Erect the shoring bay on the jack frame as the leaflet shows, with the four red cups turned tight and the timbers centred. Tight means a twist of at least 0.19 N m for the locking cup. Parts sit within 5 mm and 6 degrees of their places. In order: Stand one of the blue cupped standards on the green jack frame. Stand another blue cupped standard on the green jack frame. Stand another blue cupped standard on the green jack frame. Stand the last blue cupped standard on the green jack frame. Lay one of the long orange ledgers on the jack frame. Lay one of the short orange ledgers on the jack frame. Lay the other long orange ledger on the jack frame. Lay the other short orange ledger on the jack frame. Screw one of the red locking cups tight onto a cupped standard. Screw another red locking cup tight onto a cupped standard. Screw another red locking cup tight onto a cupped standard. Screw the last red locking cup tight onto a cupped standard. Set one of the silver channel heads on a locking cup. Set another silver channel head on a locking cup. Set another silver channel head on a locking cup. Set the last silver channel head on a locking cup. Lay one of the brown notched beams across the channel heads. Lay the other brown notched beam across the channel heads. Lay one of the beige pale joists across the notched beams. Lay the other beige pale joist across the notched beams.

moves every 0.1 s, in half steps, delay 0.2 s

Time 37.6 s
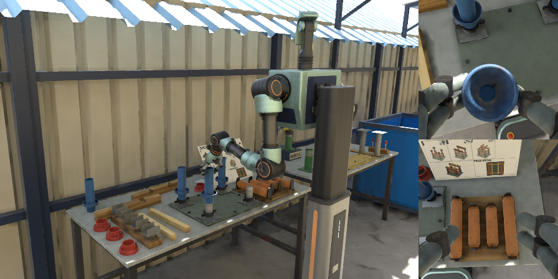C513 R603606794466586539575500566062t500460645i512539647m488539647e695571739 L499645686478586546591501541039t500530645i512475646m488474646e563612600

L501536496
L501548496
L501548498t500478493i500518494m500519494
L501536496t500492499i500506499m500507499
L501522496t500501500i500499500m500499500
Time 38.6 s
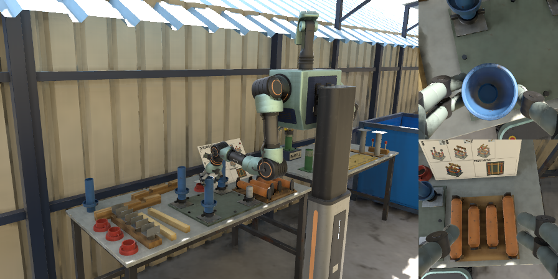C513 R604606794466585539575500566062t500460645i512539647m488539647e695571739 L499658686478586547591501541045t500534645i512471646m488471646e565611599

Lt500499500i500497500m500497500
Lt500499500i500497500
L501500496t500500501i500497500
hold
Lt500501500
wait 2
R496508507500502500500 L499472498t500506500i500494500m500494500
R488522520500506500500 L499442498
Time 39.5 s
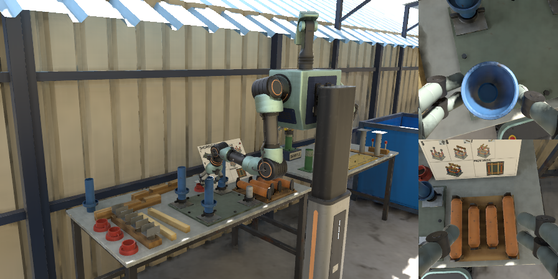C513 R604606794466586539575500566062t500460645i512539647m488539647e694571739 L500659686478586546591501541050t500534645i512467646m488467646e565611599

R477540537500512500500 L491418495501498498500
R470554550502516501500 L481404493501496498500
R463564558502518501500 L464398486500490500500
R460568562502520499500 L448402479500484500500
R460568562502520499500 L436406476500480500500
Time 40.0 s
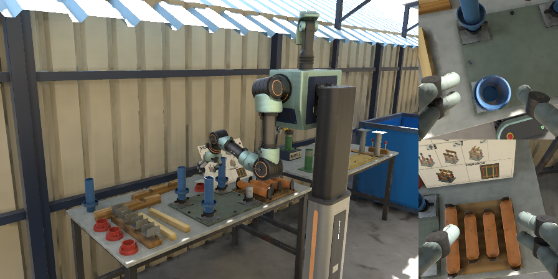C513 R598617803469585542581501559062t500460645i512539647m488539647e679589734 L497640685477586546590500543061t500540645i512462646m488462646e560612599

R462568562502520499500 L433412473502480501500
R464568563502520501500 L431416473502480501500
R465566561502520501500 L431416473502478501500
R471556552502518501500 L440428477500480500500
R481540540502512501500 L455448483500486500500
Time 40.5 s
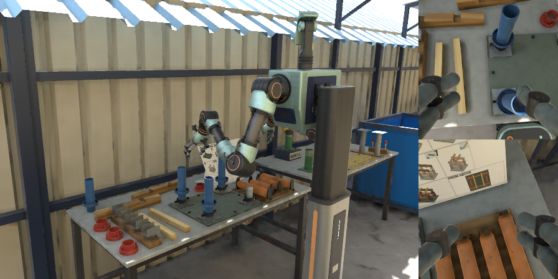C513 R588636821477586546590500544062t500460645i512539647m488539647e652599731 L479616679469585542580500559062t500540645i512461646m488461646e532607593

R492520521502506501500 L478470490
R500504506 L495486495502498501500
R504496499502502501500
L503498497
hold
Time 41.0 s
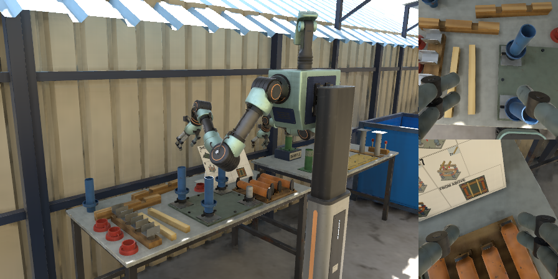C513 R583643828480585548593500537062t500460645i512539647m488539647e640597734 L471607676465585539575500566062t500540645i512461646m488461646e515598589

R502500501
hold
hold
L502498501
hold
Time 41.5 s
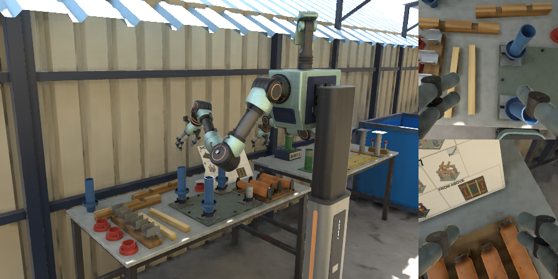C513 R584644828481585548593500537062t500460645i512539647m488539647e640597734 L471607676465585539575500566062t500540645i512461646m488461646e515598589

hold
hold
B501501502
B506503508
B513506518
L496500499 B520511528
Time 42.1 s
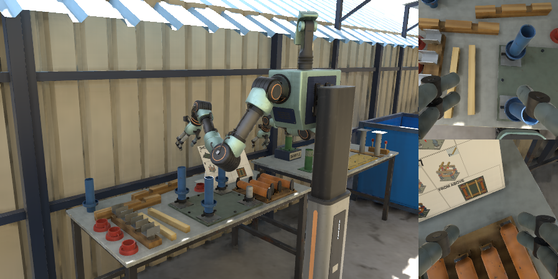C513 R583643828480585548593500537062t500460645i512539647m488539647e640597734 L470607676465585539575500566062t500540645i512461646m488461646e516598589

R492500500501500498500 B527515537
B534519546
B539522555
B544525562
B548528568
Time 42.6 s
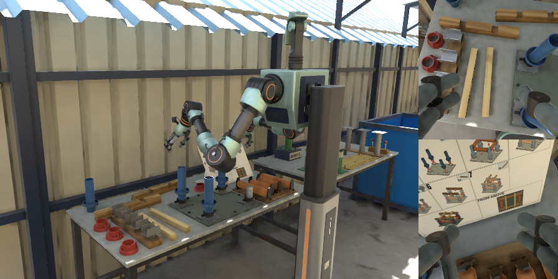C513 R549643828475585546588500547062t500460645i512539647m488539647e615597741 L454606664461585535567500575062t500540645i512461646m488461646e509598583

B551530572
B554532578
B556534581
B556534581
B556533579
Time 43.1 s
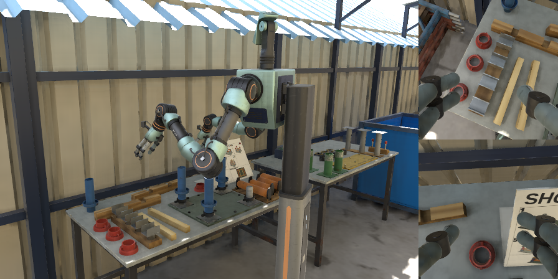C513 R472644813464585538573500568062t500460645i512539647m488539647e559597745 L423606629453585524545500589062t500540645i512461646m488461646e496598565

L505496495500500500500 B556533579
B553532577
B551530574
L504500495 B547527567
B544525562
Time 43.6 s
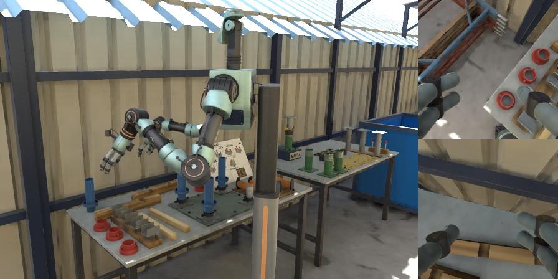C513 R391644770455585526549500587062t500460645i512539647m488539647e495598732 L399607581449585509517500599062t500540645i512461646m488461646e488598541

B538522555
B532518546
B527515538
B519510527
B512506517
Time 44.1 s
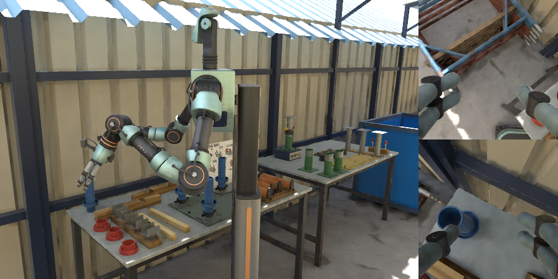C513 R342643724450585516529499596062t500460645i512539647m488539647e451598710 L391607541448585498495500600062t500540645i512461646m488461646e487598522

B506503508
hold
hold
hold
hold
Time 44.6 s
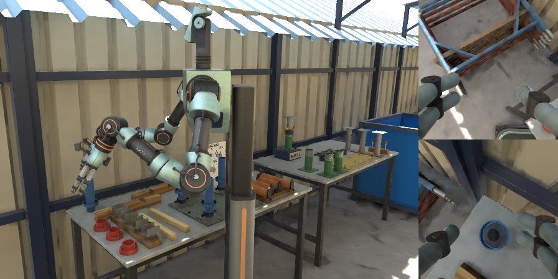C513 R331643711449585513523499597062t500460645i512539647m488539647e441598703 L391607531448585495489500599062t500540645i512461646m488461646e488598518

hold
R505520505500502500500
R509540513
R509550511
R505546505
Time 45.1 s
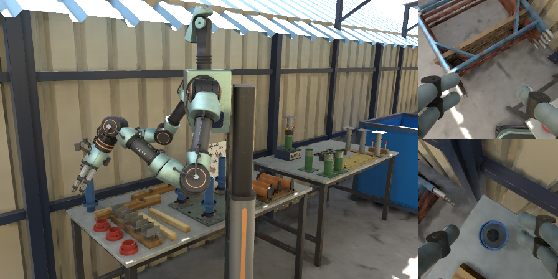C513 R331645712449585513524500597062t500460645i512539647m488539647e441598703 L391607531448585494489500599062t500540645i512461646m488461646e487598518

R504528501
hold
R502498499
hold
R502500501
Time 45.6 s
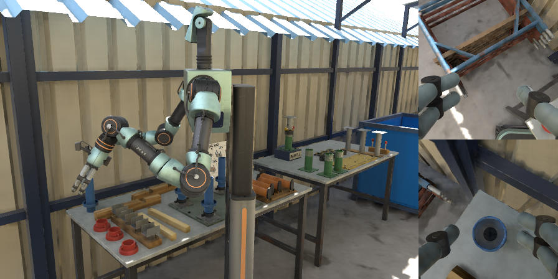C513 R332655713449585513524500597062t500460645i512539647m488539647e442598702 L391607531448585494489500599062t500540645i512461646m488461646e487598518

R502514501500502500500
R502530501
R502550499
R502560499t500504500i500496500m500496500
R502554501t500505500i500495500m500495500
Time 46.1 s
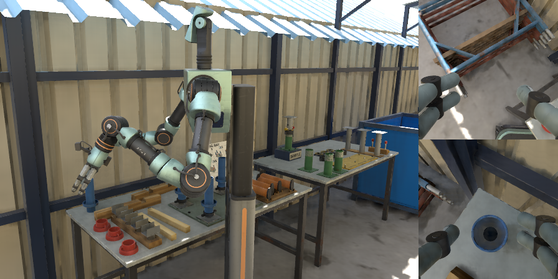C513 R332658713450585513525500597062t500460645i512539647m488539647e441598701 L391607531448585494489500599062t500540645i512461646m488461646e487598518

R502540501i500495500
R502518501t500505500i500495500m500495500
Rt500505500i500495500m500494500
R504498501t500505500i500495500
Rt500505500i500495500m500494500
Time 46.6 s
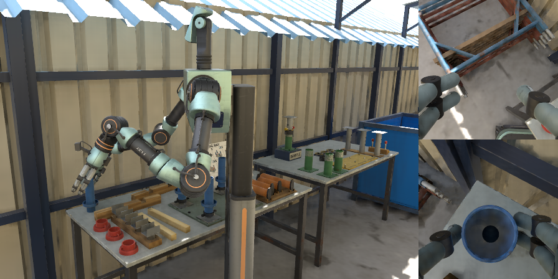C513 R332671713450585513525500597053t500464645i512534647m488535647e438597698 L391607531448585494489500599062t500540645i512461646m488461646e487598518

Rt500505500i500495500m500494499
Rt500501500i500495500m500499499
Rt500510498i500492498m500491498
Rt500522493i500484495m500483495
R500498500t500531488i500477492m500475492
R500496500
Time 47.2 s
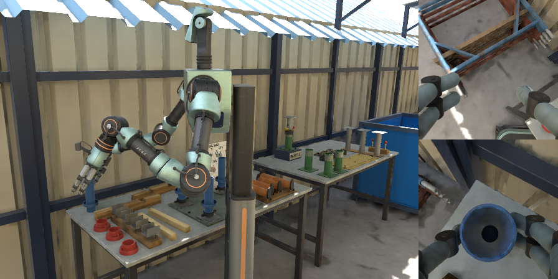C513 R333671713450585513525500597042t500470645i512528647m488529647e438597699 L391607531448585494489500599062t500540645i512461646m488461646e487598518

Rt500530488i500477493m500475493
R500496500499500502500
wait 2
R502476499
R504454499
R516424500499506502500
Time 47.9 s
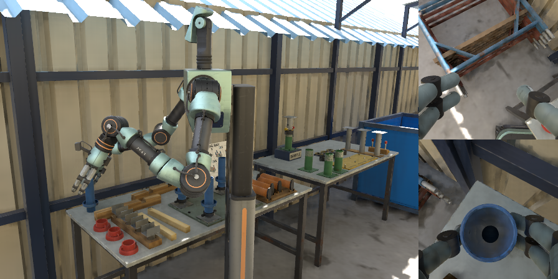C513 R333671713450585513525500597039t500472645i512527647m488528646e438597698 L391607531448585494489500599062t500540645i512461646m488461646e487598518

R540402499500512500500
R559394496502516501500
R568396496502518501500
R570398494500520500500
R569400496500520500500
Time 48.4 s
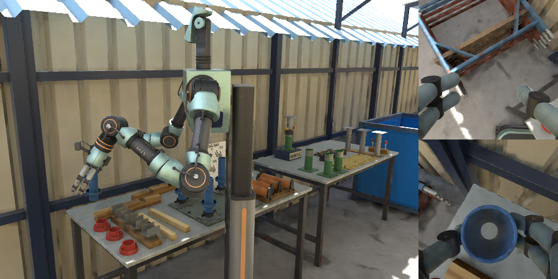C513 R341651713451585518534500594039t500472645i512527647m488528647e448602703 L391607532448585494489500599062t500540645i512461646m488461646e488598518

R572404495500522500500
R573410497500522500500
R573408497500522500500
R569414498502520501500
R555432497502516499500
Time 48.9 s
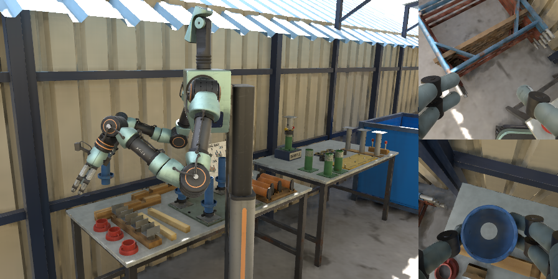C513 R360627712455585526551500586039t500472645i512527647m488528647e459603711 L391607531448585494489500599062t500540645i512461646m488461646e487598518

R538452498501512498500
R519474499
R508486500
hold
hold
